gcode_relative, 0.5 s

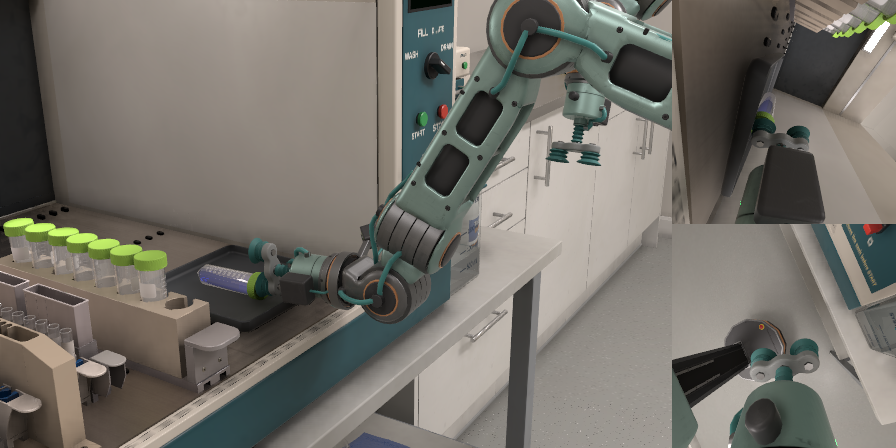R 458 -11 152, -1 38 -93, 98 -18 -8, 40. L 738 330 55, 99 9 -4, 3 12 99, 40. Camera 89 1086 447, 54 -78 -32, -82 -57 -2

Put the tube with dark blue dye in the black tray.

T2 G91 G1 X-17.5 Y-0.5 Z31.7 A-0.1 B4.7 C0.0 S40.0
